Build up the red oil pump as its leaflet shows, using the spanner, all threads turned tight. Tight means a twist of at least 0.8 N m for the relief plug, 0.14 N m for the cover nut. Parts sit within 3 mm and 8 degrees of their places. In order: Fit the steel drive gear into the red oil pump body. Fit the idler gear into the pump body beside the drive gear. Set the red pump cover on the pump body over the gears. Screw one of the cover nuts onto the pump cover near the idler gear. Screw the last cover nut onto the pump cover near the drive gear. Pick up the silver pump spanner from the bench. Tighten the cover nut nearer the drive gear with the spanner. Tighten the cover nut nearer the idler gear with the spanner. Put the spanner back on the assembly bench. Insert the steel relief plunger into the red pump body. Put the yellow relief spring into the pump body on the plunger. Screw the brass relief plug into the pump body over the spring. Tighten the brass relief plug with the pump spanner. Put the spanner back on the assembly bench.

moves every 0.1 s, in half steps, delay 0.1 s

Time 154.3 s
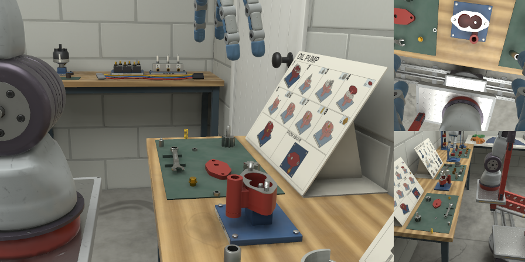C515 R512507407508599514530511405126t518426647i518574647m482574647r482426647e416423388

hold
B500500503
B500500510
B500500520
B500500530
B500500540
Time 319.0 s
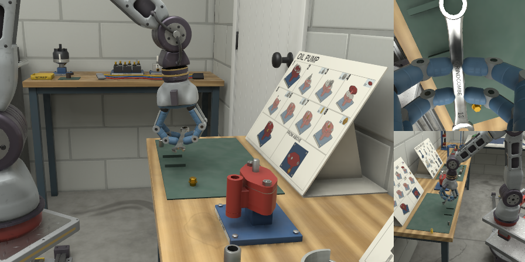C515 R493571481508600502600492494008t519487630i518511630m482512630r482488630e413452454

R480558552496474510500i499491495m499489494r499511494
R490548526498488506500i499491495m499489494r499511494
R496536510i499491495m499489494r499511494
R500526502i499491494m499489494r499511494
R500516500i499491494m499489494r499511494
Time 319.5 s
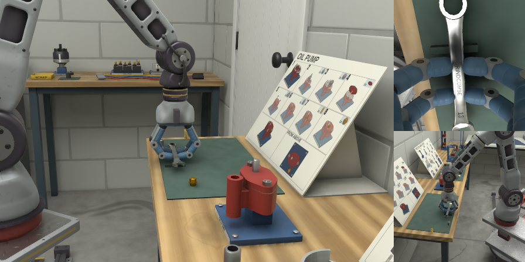C515 R489584490500600500599500512008t519487630i518511630m482512630r482488630e426455462

R500508500i499491495m499489494r499511494
Ri499491495m499489494r499511494
Ri499491495m499489494r499511494
Ri499491495m499489494r499511494
Rt500503498i499495497m499493497r499507497
Rt500501500i500499500m500499500r500501500
Rt500499500i500501500m500501500r500499500
hold
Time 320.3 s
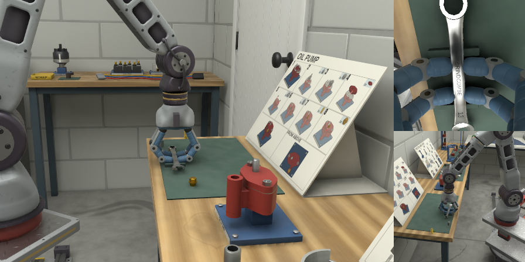C515 R489585490500600500599500511010t519486630i518512630m482513630r482487630e427456463

Rt500499499m500501499r500500499
Rt500499500i500501500r500499500
Rt500495500i500504500m500504500r500496500
Rt500494501i500508500m500506500r500494500
Rt499496501i500507500r500495500
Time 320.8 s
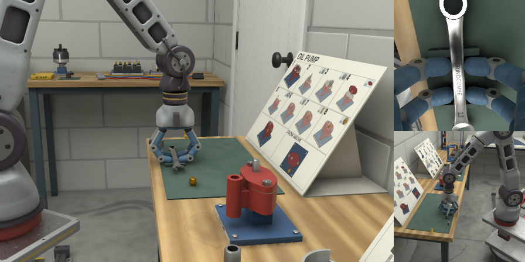C515 R489585490500600500599500511014t519484630i518513630m482515630r482485630e427456463

Ri500504500r500498500
Rt499501500
Rt500501500
R500494500t500499500i500501500r500499500
R500482500t500499500
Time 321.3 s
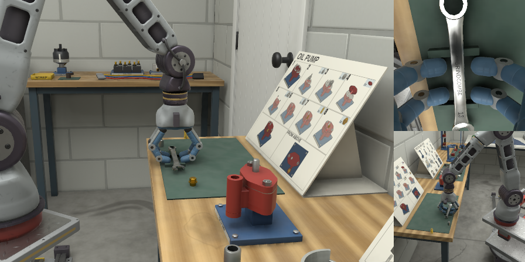C515 R489585490500600500599500511023t518480630i518520630m482520630r482481630e427456463

R498468506502492498500
R492456520502480496500
R486452542500470496500
R480460568500460498500
R476474582500456500500
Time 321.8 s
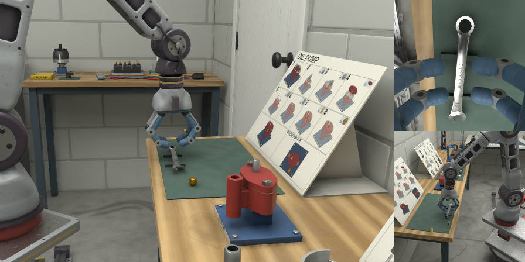C515 R487575497502600501596497528025t518479631i518520630m482520630r482480630e420454461

R476484578498462502500
R480492564498474504500
R486496546500486504500
R492498528500494502500
R498500512
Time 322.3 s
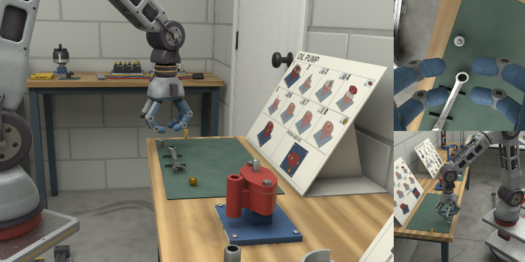C515 R482572514500600500586500552025t518479631i518521630m482520630r482480630e420455467

hold
hold
hold
R496512504t500501500i500499500r500501500
R494526508t500503499i500496499m500496499r500504499
R494540508t500501500i500499500m500499500r500501500
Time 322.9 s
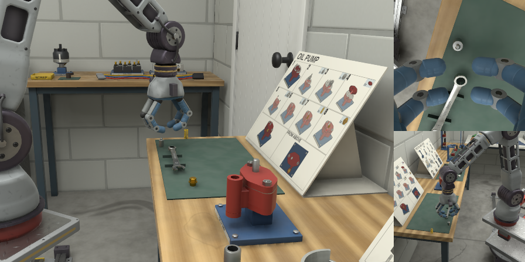C515 R481574515500600500586500552024t518480630i518520630m482520630r482480630e422455469

R496544506t500502499i500498499m500498499r500502499
R496540504t500500501i500501501m500501501r500499501
R498528500
R500514500
hold
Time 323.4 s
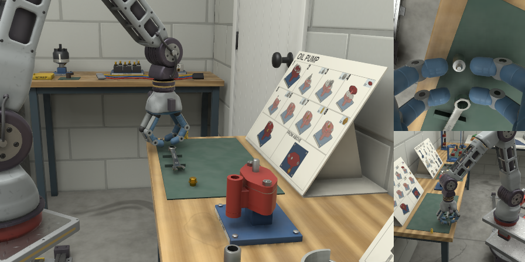C515 R480583516500600500586500552022t518481631i518519630m482518630r482481630e425457472

R500500500
Rt500502500i500498500m500498500r500502500
Rt500505500i500495500m500495500r500505500
hold
Rt500504500i500495500m500495500r500505500
Rt500503500i500495500m500495500r500505500
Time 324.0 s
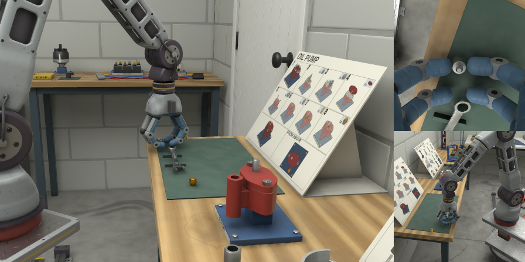C515 R480583516500600500586500552014t518486631i518515631m482515630r482485631e426457472

Rt500503500i500495500m500495500r500505500
Rt500498500i500500499m500495500r500505500
Rt500498499m500495500r500505500
Rm500495500r500505500
Rt500501499i500499499m500500499r500501499
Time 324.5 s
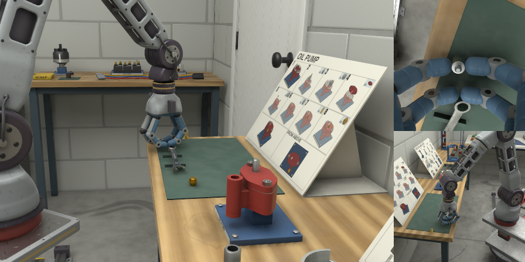C515 R480583516500600500586500552013t518485631i518514630m482507631r482492631e426457472

Rt500505498i500494498m500497497r500504497
Rt500507497i500490496m500493495r500507495
Rt500508496i500489494m500491494r500509494
Ri500490495m500492496
Ri500490495m500492496
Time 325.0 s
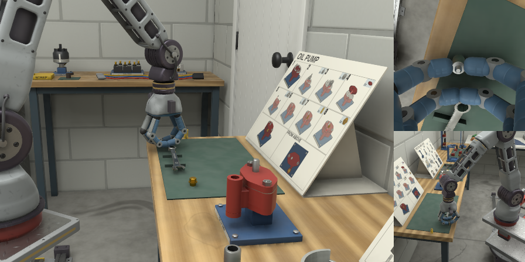C515 R480583516500600500586500552009t518487630i518512630m482506628r482494629e426457472

Rr500508496
Ri500489495
R500498500
R500488500
R502474498
R504460488502502498500
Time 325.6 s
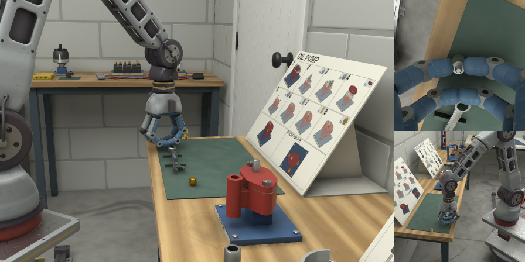C515 R480582516500600500586500552008t518487630i518512630m482506629r482494629e424456471

R508448472504504496500
R516440444508506488500
R524440418512508480500
R530446398512510474500
R534456388512512470500
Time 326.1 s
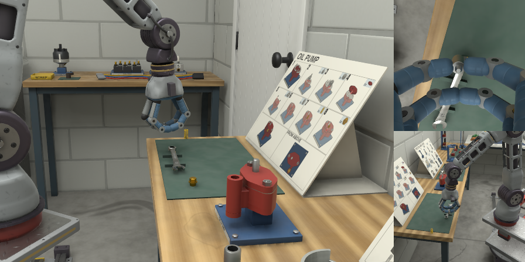C515 R485567502512599507587486547008t518487630i518512630m482506629r482494629e408451456

R534464384508512468500
R534468384504514470500
R538474382498514476500
R540478380494516484500
R540482382492516492500
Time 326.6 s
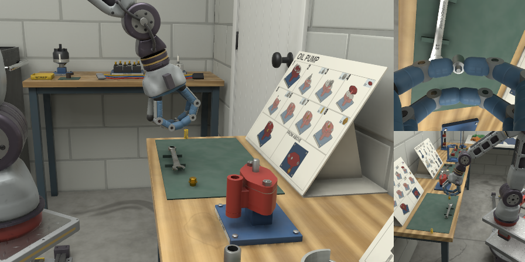C515 R495558471537593509586463535008t518487630i518512630m482506629r482494629e392451449

R540484382490516500500
R542486380490516508500
R544490380492516518500
R544494380494514526500
R546496378496512532500
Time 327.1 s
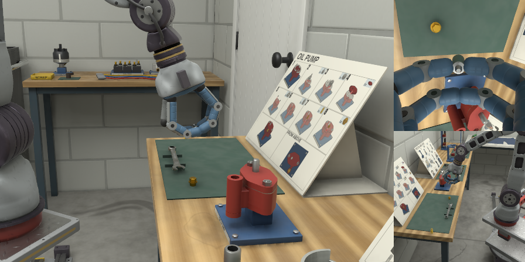C515 R504554442533594499591468526008t518487630i518512630m482506629r482494629e400451450

R546500378500512534500
R544506380504510534500
R540510390504508526500
R534516406502506518500
R524520434502504510500
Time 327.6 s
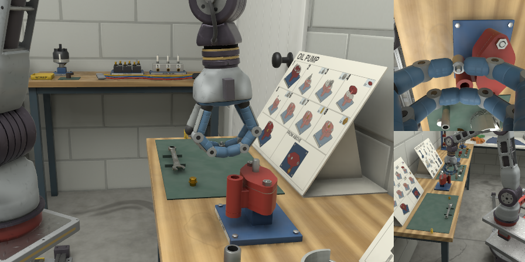C515 R515555407504600500599496516008t518487630i518512630m482506629r482494629e432457437

R516520458
R508512480
R502504494498500500500
R500500500
hold
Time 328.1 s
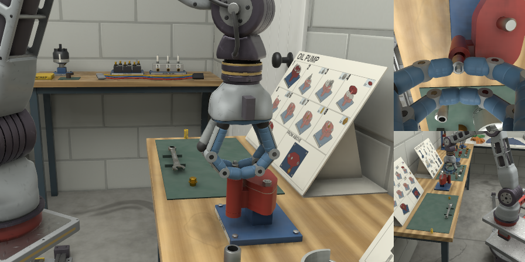C515 R518558399500600500599500515008t518487630i518512630m482506629r482494629e437459434

hold
R502502502
R502504504
R502504502t500506497i500489493
R500504500
R500504500
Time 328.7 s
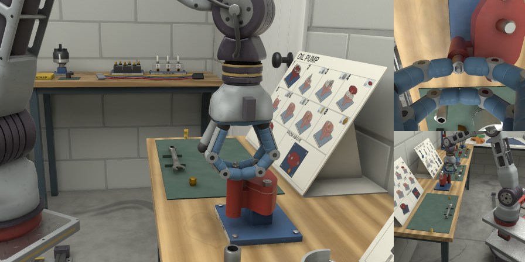C515 R518559400501600500599499515008t518487630i518512630m482506629r482494629e437460434

R500504500
R500506500
R500506500
R500504500
R500504500
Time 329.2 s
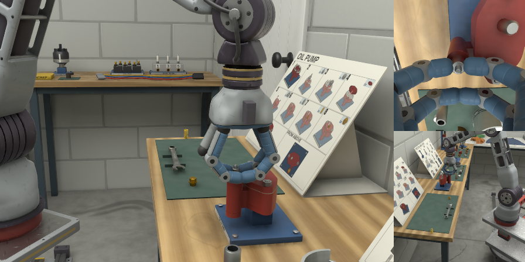C515 R518561400500600500599500515008t518487630i518512630m482506629r482494629e438460434

R500506500
hold
R500502500
hold
hold
hold
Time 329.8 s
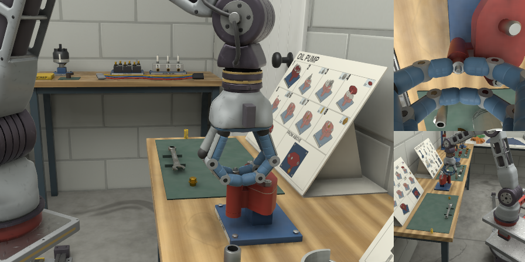C515 R518562400500600500599499515008t518487630i518512630m482506629r482494629e438460433

Rt500503499i500494497m500496498r500504498
Rt500501500i500499500m500499500r500501500
Rt500499500i500501500m500501500r500499500
hold
Rt500499499i500501499m500501499r500499499
Rt500499499
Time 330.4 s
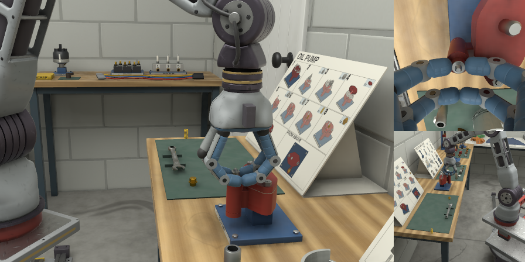C515 R518562400500600500599500515012t518486631i518513631m482507629r482493630e438460433

Rt500495500i500505500m500505500r500495500
Rt500494500i500506500m500509501r500490501
Rt500496500i500505500m500509501
Rt501500500i500501500m500507501
Rt500502500
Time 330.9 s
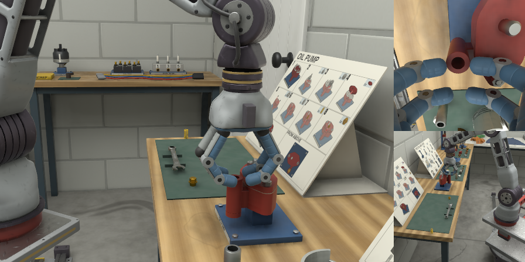C515 R518562400500600500599499515023t518480630i518519630m482516630r482483630e438460433

hold
R500492502t500498500i500502500m500503500r500497500
R498476506
R494466528500500496500
R488468562498500492500
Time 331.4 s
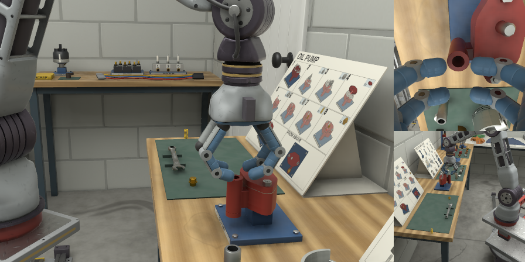C515 R518558401501600500599499515024t519480630i518520630m482519630r482481631e437459434

R482480594496500486500
R478492614496500478500
R474500624498500470500
R474506628500500468500
R474510628504498468500
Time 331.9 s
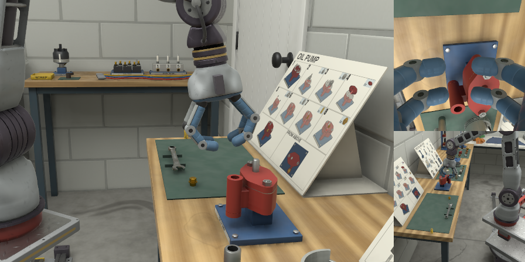C515 R513555432523597496596478515025t519479630i518520630m482520630r482480631e414452448

R474514626508498472500
R474516626512498480500
R476518626514498488500
R478518626514496496500
R480518626514496504500
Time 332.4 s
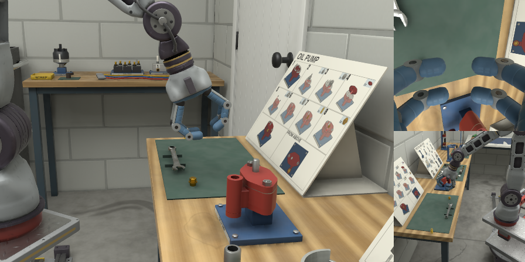C515 R507559467539592505591461514025t519479630i518520630m482520630r482480631e403451451

R480520626512498510500
R480520626508498518500
R482520628504496526500
R484520630498498532500
R482520630492500534500
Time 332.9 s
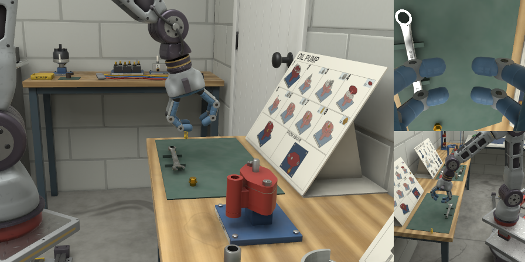C515 R502564498525596510596474514025t519479630i518520630m482520630r482480631e412452456

R482522628490498532500
R482520622490498526500
R484518610490500520500
R486514590494500512500
R490510564498500506500
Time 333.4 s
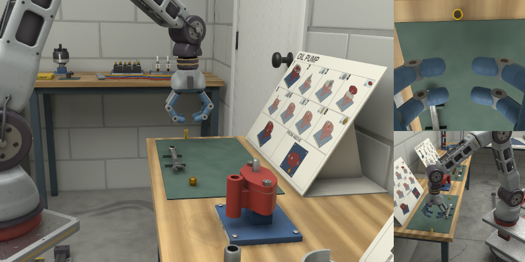C515 R496569531501600500599499515025t519479630i518520630m482520630r482480631e432460478

R494504538
R498502516
hold
hold
R500514504t500502500i500499500m500499500r500501500
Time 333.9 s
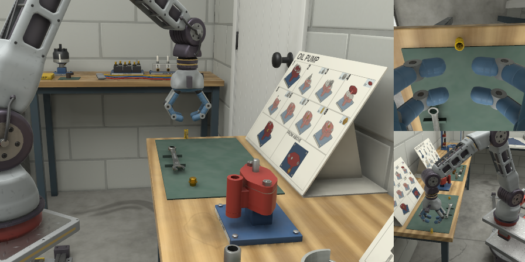C515 R496570536500600500599500515025t519479630i518520630m482520630r482480631e433462481

R500530508
R502542510
R502546508
R500542504
R498530500
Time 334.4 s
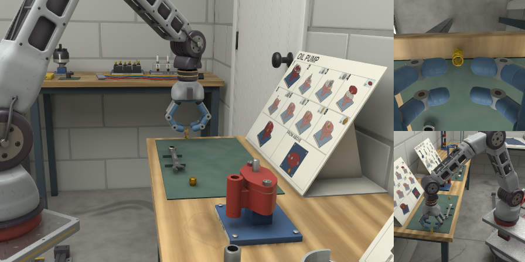C515 R496579538500600500599500515022t519481630i518519630m482519630r482481631e436464485

R500516500
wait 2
Rt500501500i500499500m500499500r500502500
Rt500504500i500495500m500496500r500505500
hold
Rt500504500i500495500m500496500r500505500
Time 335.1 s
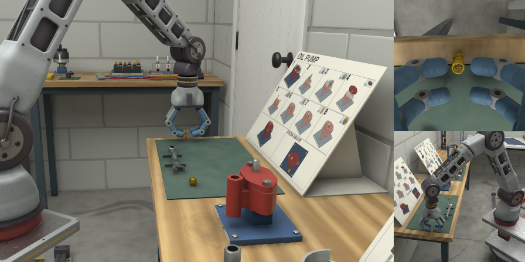C515 R496582538500600500599500515020t519482630i518518630m482518630r482482631e438465486

Rt500503500i500495500m500496500r500505500
Rt500503500i500495500m500496500r500505500
Rt500503500i500495500m500496500r500505500
Rt500498500i500501500m500496501r500505500
Rm500496501r500505500
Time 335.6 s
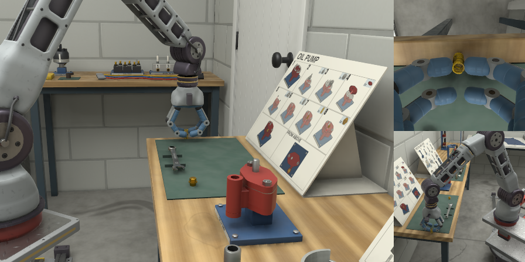C515 R496582538500600500599500515010t519487631i518512631m482512630r482490631e438465486

Rm500495500r500505500
Rm500495500
Rt500502499i500498499m500498499r500501499
Rt500505498i500494497m500496497r500504497
Rt500504500i500497500m500496499r500502499
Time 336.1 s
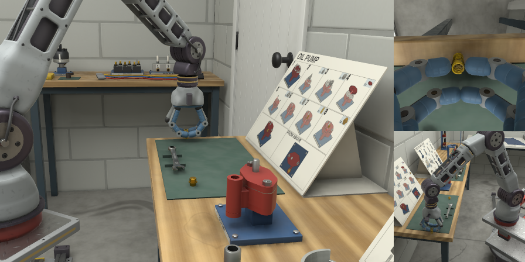C515 R496582538500600500599500515013t519485630i518514631m482508631r482494631e438465486

Rt500501501i500500501m500499500r500501500
Rt500502499i500497499m500496498r500504498
Rt500504498i500493496m500493496r500507496
Rt500505497i500491495m500491495r500509495
Rm500492495r500508495
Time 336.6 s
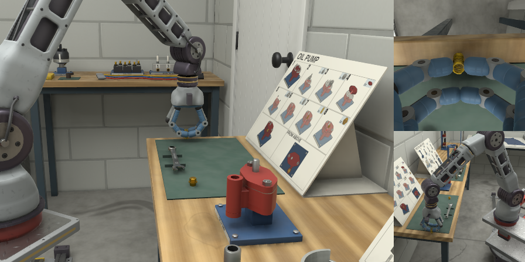C515 R496582538500600500599500515008t519488630i518511630m482507631r482495630e438465486

Rt500506497m500491495r500509495
hold
hold
R500488498
R500472496
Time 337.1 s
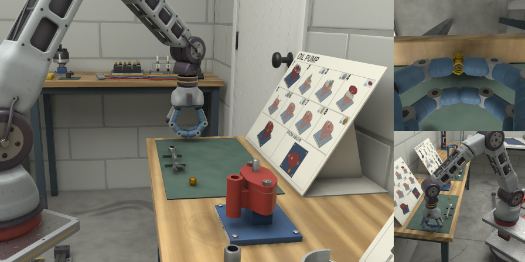C515 R496582538500600500599500515007t519488630i518511630m482506631r482495630e437465486

R502456486
R504446470502500496500
R510438440508500490500
R514438410512500484500
R516444390512500478500
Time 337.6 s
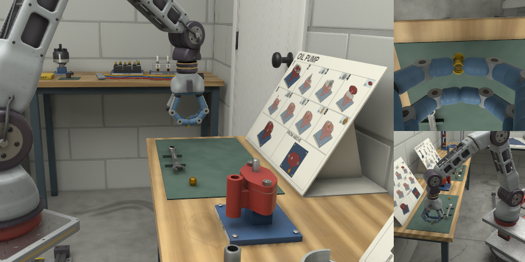C515 R497570531504600503599496515007t519488630i518511630m482506631r482495630e431460477

R516454382512500474500
R518464376510500472500
R520468374506500470500
R520472376500502474500
R520476374496504480500
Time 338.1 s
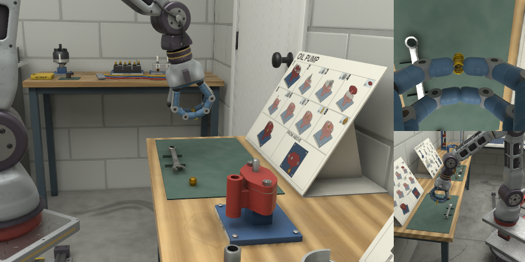C515 R502557496530594514594468513007t519488630i518511630m482506631r482495630e407451453

R522482374492504486500
R522484374488502492500
R524486374484502498500
R524486374484504504500
R526490374486504514500
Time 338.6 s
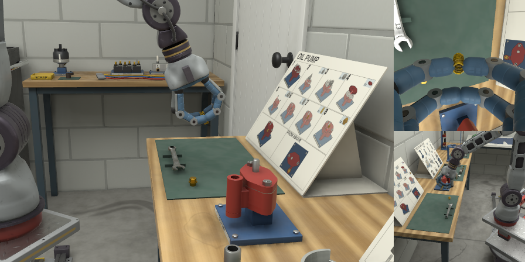C515 R507553465538592506591461514007t519488630i518511630m482506631r482495630e400451450

R526492372486502522500
R528496372490502528500
R528498372494502532500
R528504370498500532500
R528508372500500530500
